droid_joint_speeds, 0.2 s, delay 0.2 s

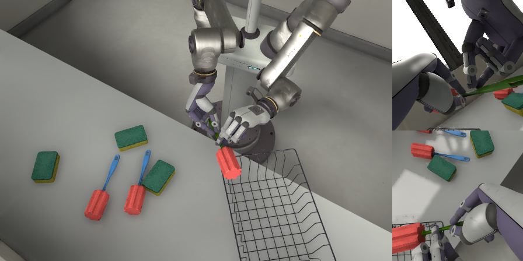R joints -34 60 40 -20 71 135, 669 90 163, 33 71 -62, 10 -68 -73, 0, tips 16 41 136, 23 56 137, 5 32 79, -11 28 70. L joints -6 36 108 -24 -48 -4, 702 129 163, 72 -34 -60, -55 26 -80, 0, tips 16 -37 137, 23 -54 138, 5 -34 91, -11 -27 75. Camera 1186 264 956, -51 -23 -83, -40 92 0

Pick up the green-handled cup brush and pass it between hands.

[0.03, -0.24, 0.32, -0.01, -0.08, 0.00, 0.86, 0.005, -0.031, 0.000, 0.008, 0.041, 0.002, 0.000, 0.007, 0.034, 0.000, 0.005, 0.025, 0.17, -0.02, -0.16, -0.47, 0.16, 0.26, 1.00, 0.000, 0.000, 0.000, 0.000, 0.000, 0.000, 0.000, -0.001, -0.010, 0.000, -0.003, -0.006]
